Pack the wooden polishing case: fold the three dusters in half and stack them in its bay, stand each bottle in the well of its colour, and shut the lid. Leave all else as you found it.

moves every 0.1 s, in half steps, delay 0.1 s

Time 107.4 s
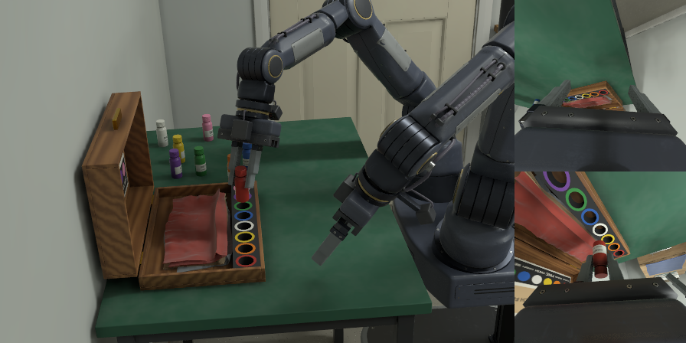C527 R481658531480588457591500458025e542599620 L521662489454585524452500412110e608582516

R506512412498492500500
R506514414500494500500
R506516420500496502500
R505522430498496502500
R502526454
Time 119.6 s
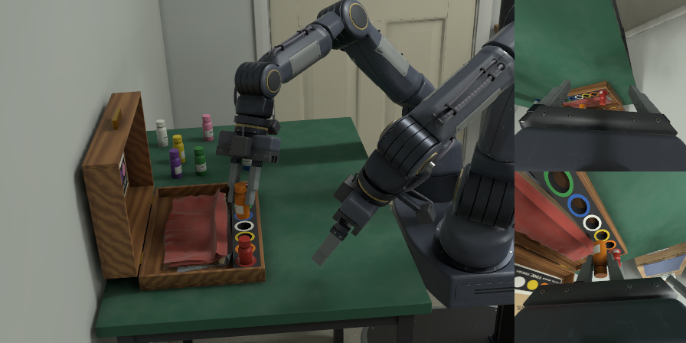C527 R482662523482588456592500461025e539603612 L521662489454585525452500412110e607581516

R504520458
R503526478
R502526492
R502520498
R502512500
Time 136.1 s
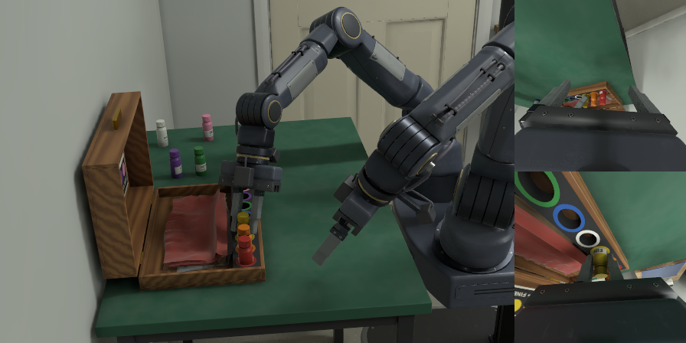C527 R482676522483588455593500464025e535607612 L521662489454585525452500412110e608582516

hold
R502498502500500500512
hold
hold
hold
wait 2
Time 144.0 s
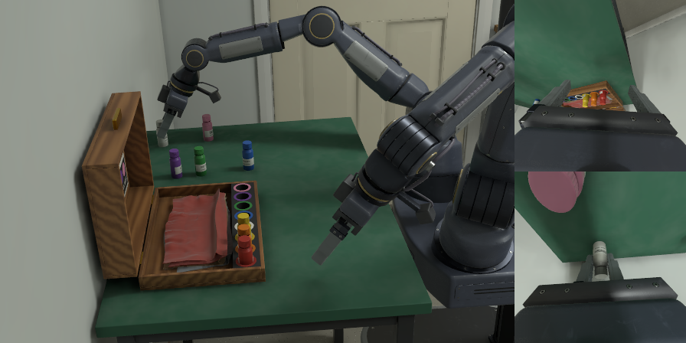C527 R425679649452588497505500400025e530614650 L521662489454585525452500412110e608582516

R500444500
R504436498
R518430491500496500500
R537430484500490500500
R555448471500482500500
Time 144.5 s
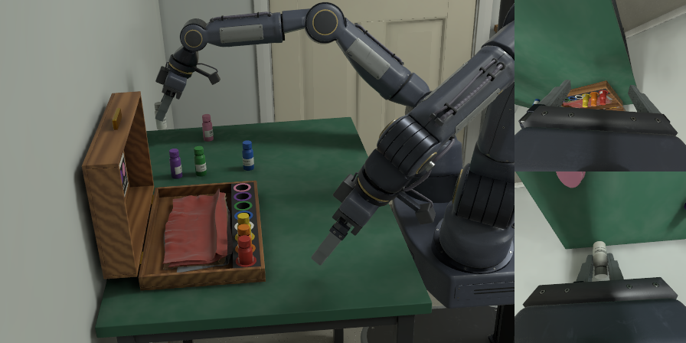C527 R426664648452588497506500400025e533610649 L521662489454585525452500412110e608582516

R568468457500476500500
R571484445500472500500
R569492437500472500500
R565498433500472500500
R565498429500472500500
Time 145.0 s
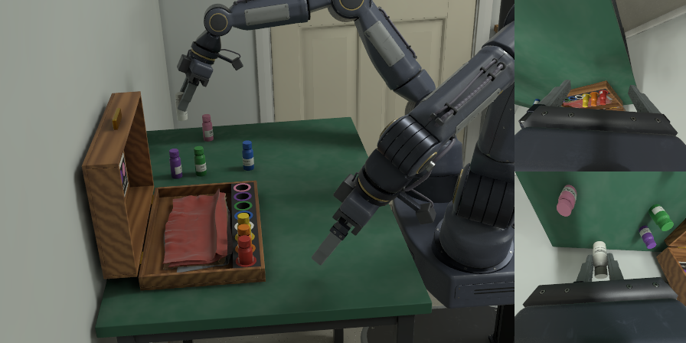C527 R443656636454588487528500404025e548598652 L521662489454585525452500412110e608582516

R561498429500474498500
R558498427500474498500
R554498424500472500500
R552498422500472500500
R548498420498474500500
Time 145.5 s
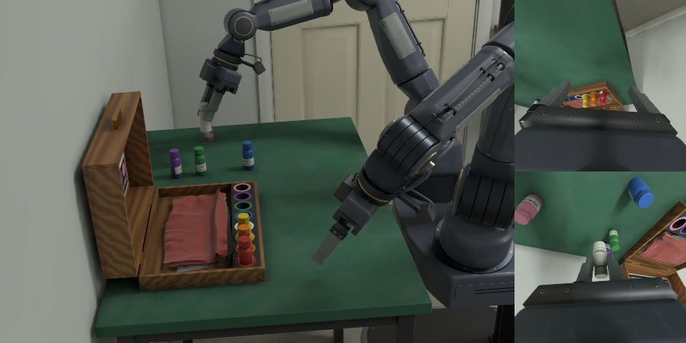C527 R459656616459588476551500414025e557592652 L521662489454585525452500412110e608582516

R544498416498474500500
R536498418500476500500e490500494
R530498415500476500500
R526502415500478500500
R526502411500478500500
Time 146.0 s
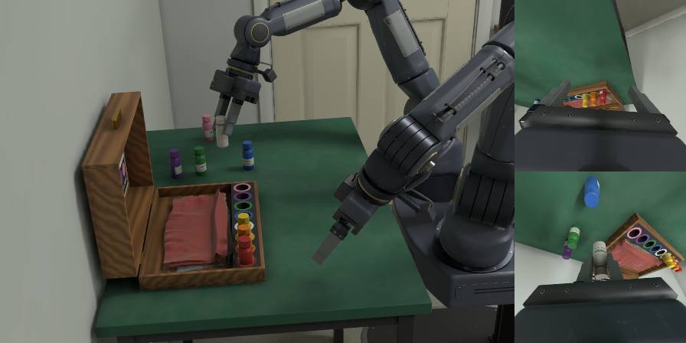C527 R469656593466588467570500429025e557591650 L521662489454585525452500412110e607581516

R524502409500478500500
R522502413498480500500
R522504411498480500500
R520506413500480500500
R518508413500480500500
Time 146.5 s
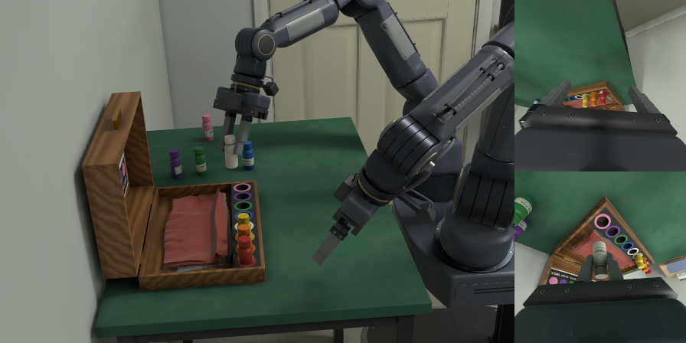C527 R475657569473588460583500444025e551593642 L521662489454585525452500412110e607581516

R518508413500482500500
R518508413498482500500
R518512415498484502500
R514518421500486502500
R511520430500490500500
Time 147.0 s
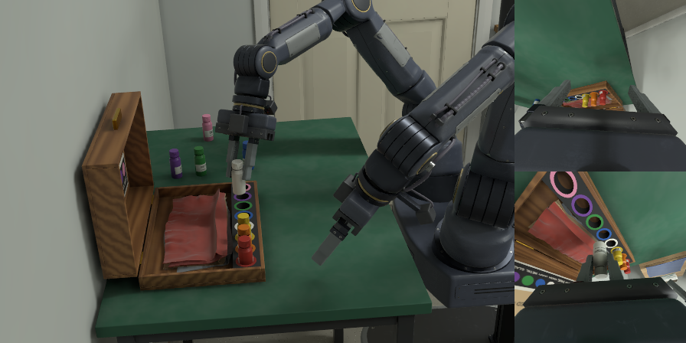C527 R480661544481588456591500459025e542598629 L521662489454585525452500412110e607581516

R508526452
R505530472
R503528488
R500522496
R500512500
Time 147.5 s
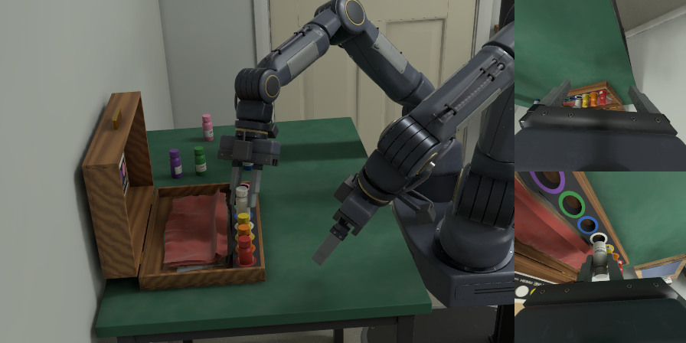C527 R482668532483588455593500464025e538602620 L521662489454585525452500412110e607581516

hold
hold
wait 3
R502498504
hold
hold
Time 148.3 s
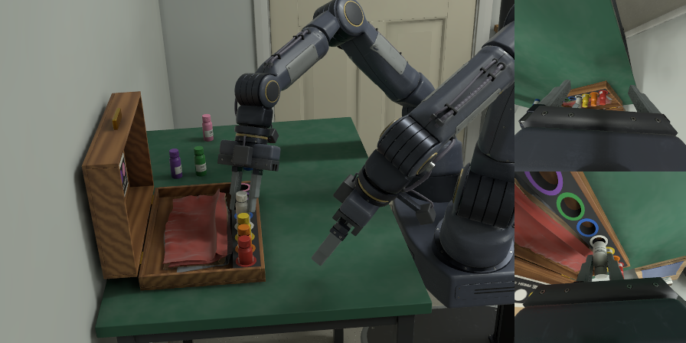C527 R481670532483588455593500463025e538602620 L521662489454585525452500412110e607581516

hold
R502498504
R502500506
R502504504
R502506502
R502508502
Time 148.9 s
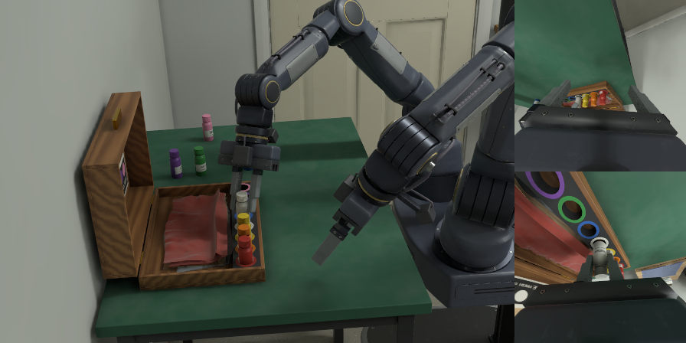C527 R482671533483588455593500463025e538602620 L521662489454585525452500412110e607581516

R502506502
R502506502
R502504502
hold
hold
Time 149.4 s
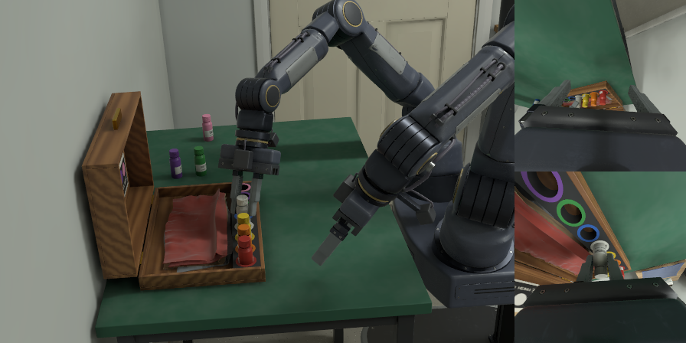C527 R482673533483588455593500463025e537603620 L521662489454585525452500412110e607581516

hold
R502502502
R502504502
R502506502
R502508502
R502510502
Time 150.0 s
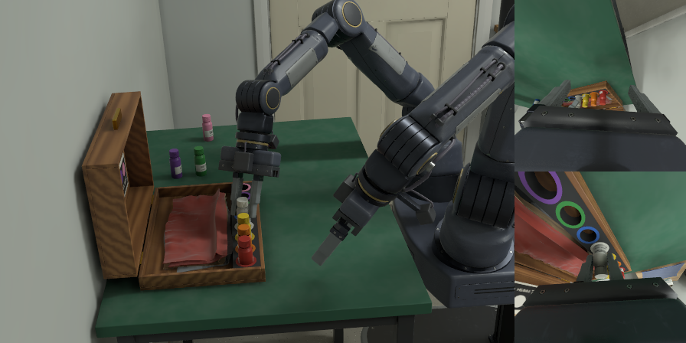C527 R482674533483588455593500463025e537603620 L521662489454585525452500412110e607581516

R502508502
R502508502
R502506502
hold
hold
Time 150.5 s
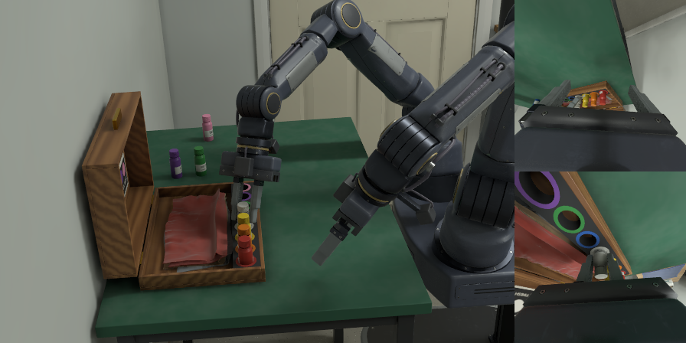C527 R482676533483588455593500463025e536604620 L521662489454585525452500412110e607581516

hold
R502498502500498500512
hold
hold
hold
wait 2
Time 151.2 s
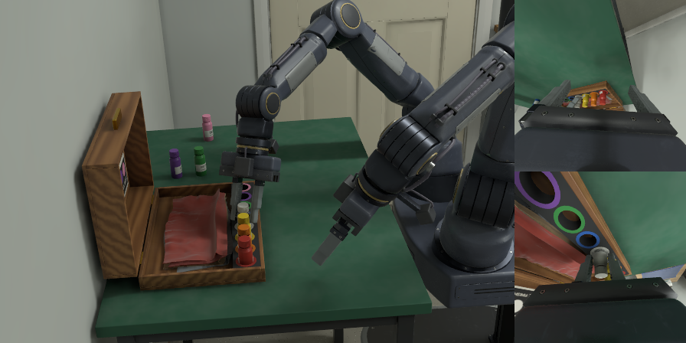C527 R482676533483588455593500464036e536604620 L521662489454585525452500412110e607581516

hold
hold
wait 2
R502484502
R504468504500500500503
R506456510
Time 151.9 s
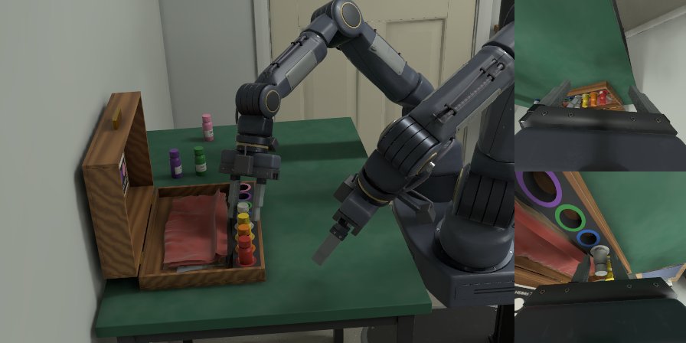C527 R482674533483588455593500464037e536603620 L521662489454585525452500412110e607581516

R505450520500502502504
R506458544500504500500
R505472566500508500500
R502482584500510500500
R502488592500512500500
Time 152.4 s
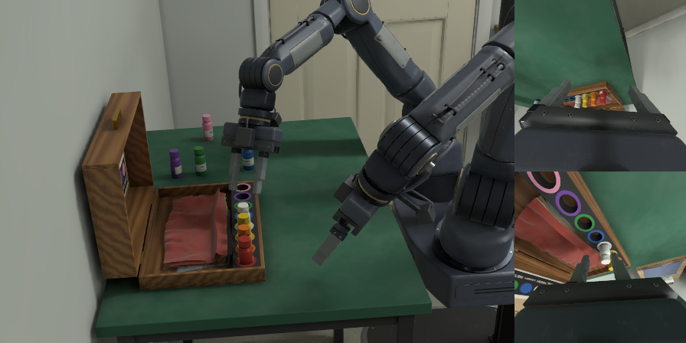C527 R483665544481588456592500460041e542598628 L521662489454585525452500412110e607581516

R499492596500514500500
R499494596500516500503
R499494596500516500500
R499496596500516500500
R499496594500516500500
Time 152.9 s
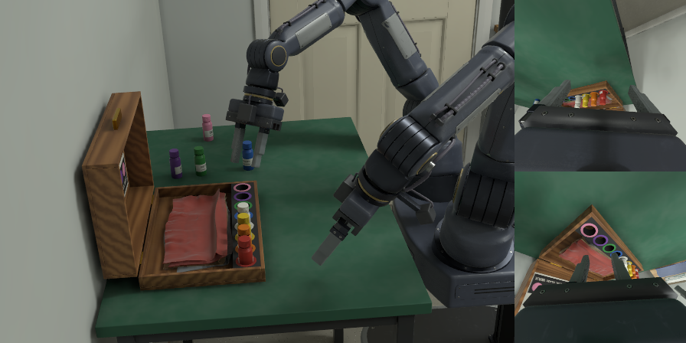C527 R482663570475587459585500448041e553592643 L521662489454585525452500412110e607581516

R501498594500516498500
R501500594502518500500
R501504594502520500500
R504504590500520500500
R504508588500518500500
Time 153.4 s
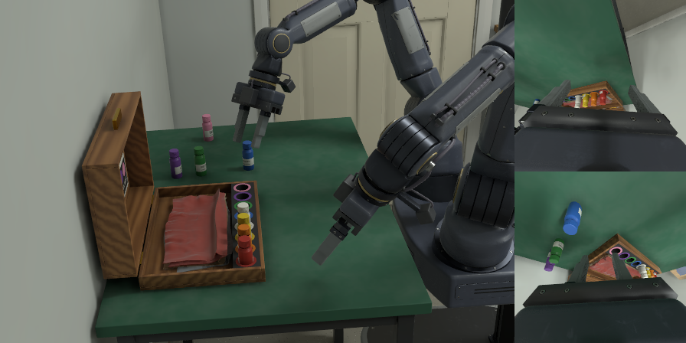C527 R482663595468588464575500434044e565589653 L521662489454585525452500412110e607581516

R503516570500514500500
R500524544500510500500
R501532522
R502536508
R502538502
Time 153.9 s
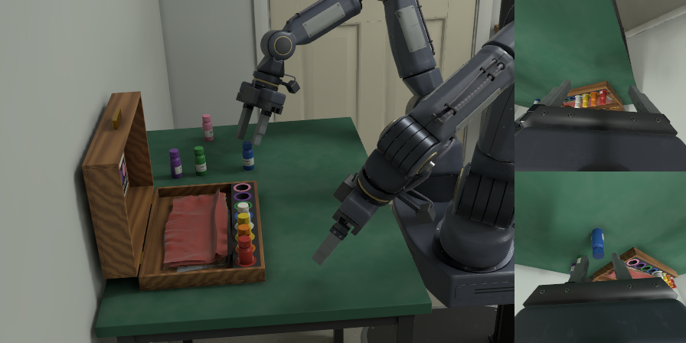C527 R482670609465588467568500427044e570588657 L521662489454585525452500412110e607581516

R500538500
R500532500
R500524500
hold
R502504500
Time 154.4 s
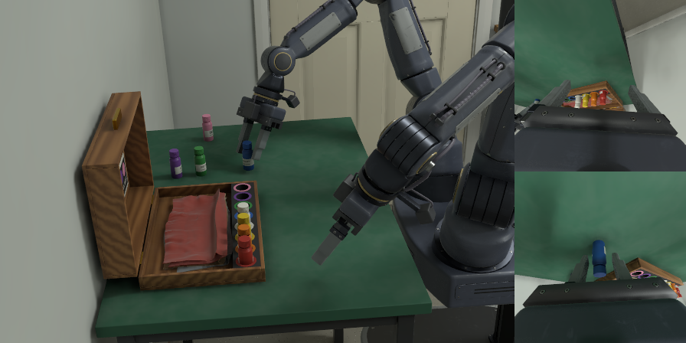C527 R482678609465588467569500427044e566590657 L521662489454585525452500412110e607581516

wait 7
R500498500500500500496
hold
hold
hold
R502498500500500500496
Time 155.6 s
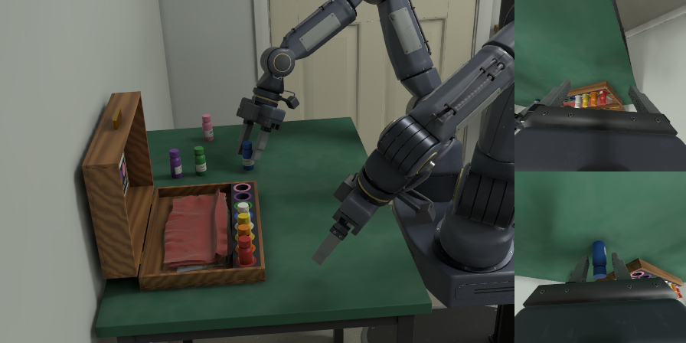C527 R482678609465588467569500427040e565590657 L521662489454585525452500412110e607581516

hold
R502498500500500500496
hold
R502500500500500500496
hold
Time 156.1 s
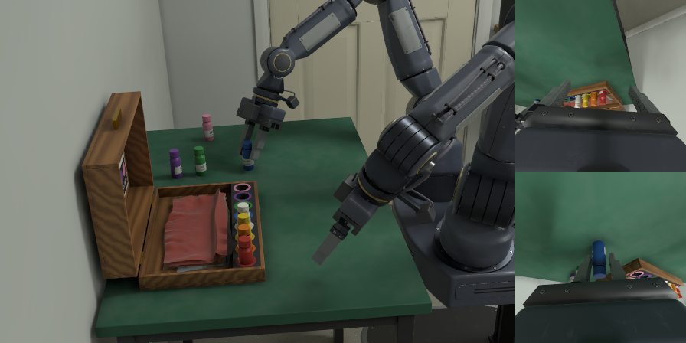C527 R482678609465588467568500427032e565590657 L521662489454585525452500412110e607581516

R502500500500500500496
R502498500
R502498500500500500496
hold
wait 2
R502482500
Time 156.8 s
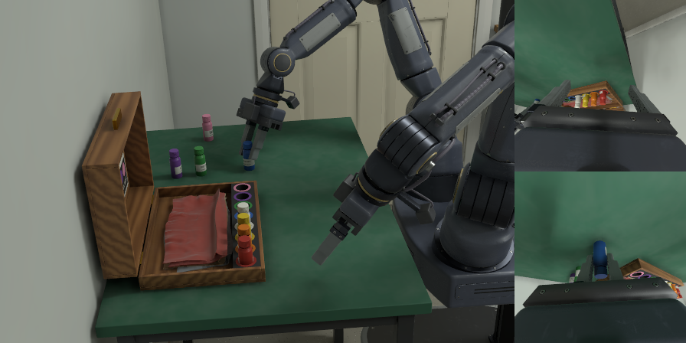C527 R482678609465588467568500427025e565590657 L521662489454585525452500412110e607581516

R502464500
R502446500
R500438496
R499442474500494500500
R499454446500488500500
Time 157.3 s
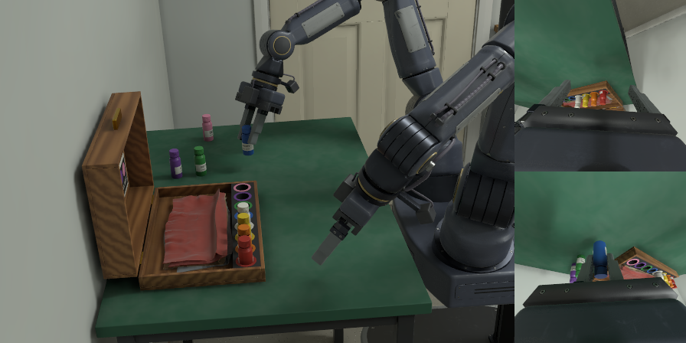C527 R482667608465588467569500427025e569589657 L521662489454585525452500412110e607581516

R500472426500482500500
R500486414500480500500
R500496412500480502500
R500498412500482502500
R500498410498482500500
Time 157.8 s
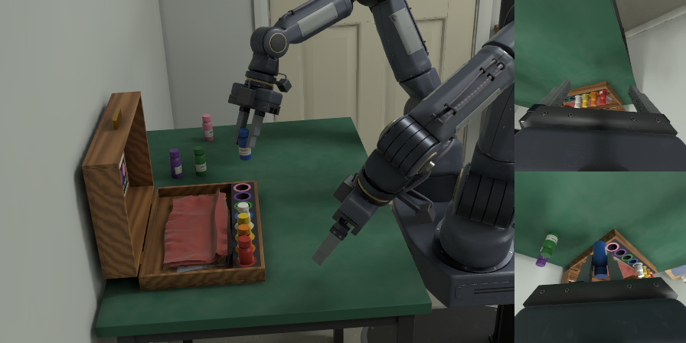C527 R481662586471588462580500440025e562590652 L521662489454585524452500412110e607581516

R500500412498480500500
R500500412500480500500
R500500412500482500500
R500500412498484502500
R502502412498484502500
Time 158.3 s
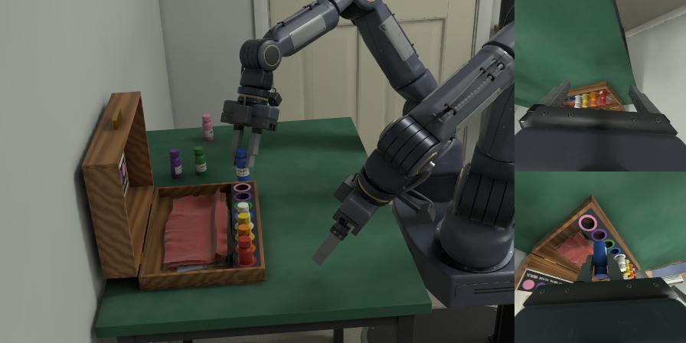C527 R481662562479588457589500455025e550594641 L521662489454585524452500412110e607581516

R502504418500486500500
R501508428500490500500
R502518452
R503526474
R502528490
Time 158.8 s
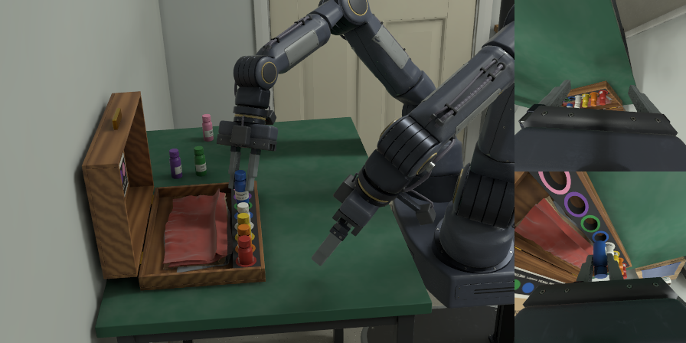C527 R481666543483588456593500463025e541599628 L521662489454585525452500412110e607581516

R502522496
R502512500
hold
R502498502500498500500
hold
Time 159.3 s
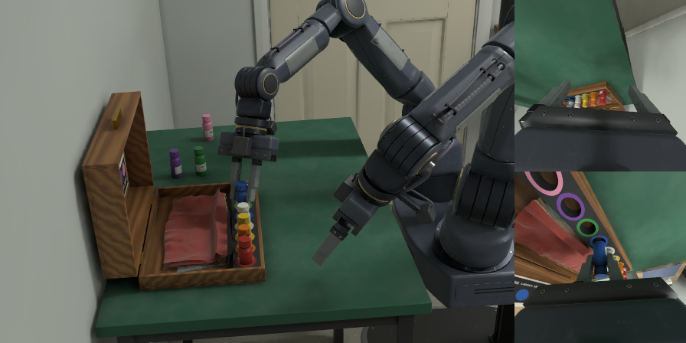C527 R481670542483588455593500463025e540600627 L521662489454585525452500412110e607581516

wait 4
R502498502
hold
hold
R502502504
R502504504
R502504504
R502506502
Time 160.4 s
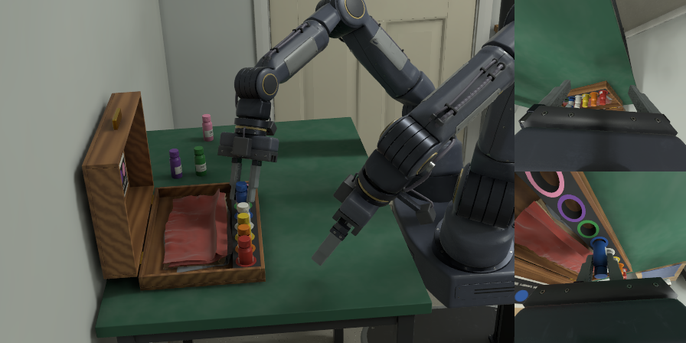C527 R481670542483588455593500464025e539600627 L521662489454585525452500412110e607581516

R502508502
R502508502
R500504502
R502504502
hold
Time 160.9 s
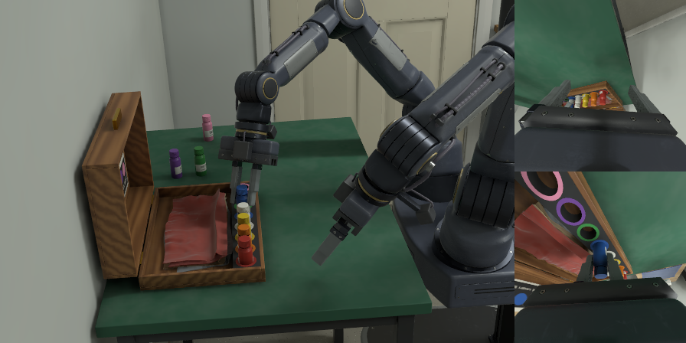C527 R481672542483588455593500464025e539601627 L521662489454585525452500412110e607581516

hold
hold
R502500502
R502504502
R500508502
R500508502
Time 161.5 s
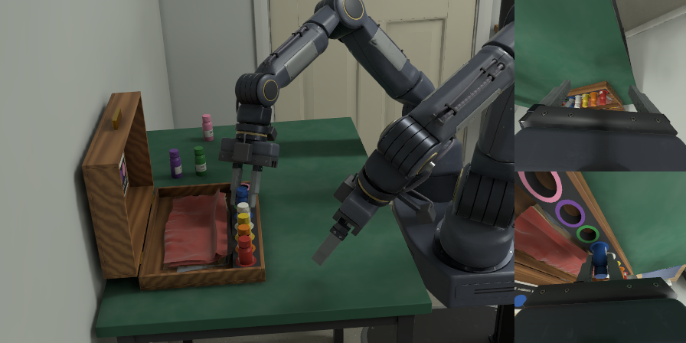C527 R481674542483588455593500464025e539601627 L521662489454585525452500412110e607581516

R502508502
R502508502
R502508502
R502506502
hold
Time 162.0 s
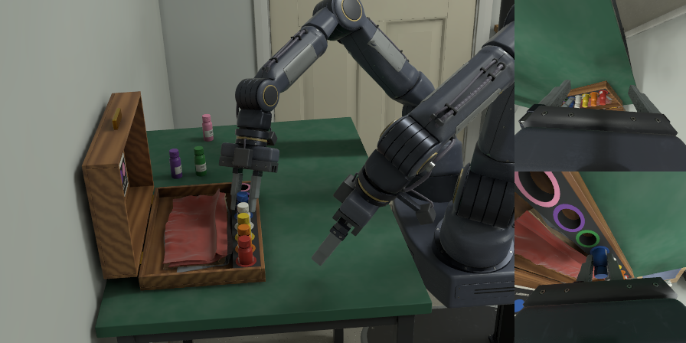C527 R481676542483588455593500464025e538601627 L521662489454585525452500412110e607581516

hold
hold
R502498502500500500512
hold
hold
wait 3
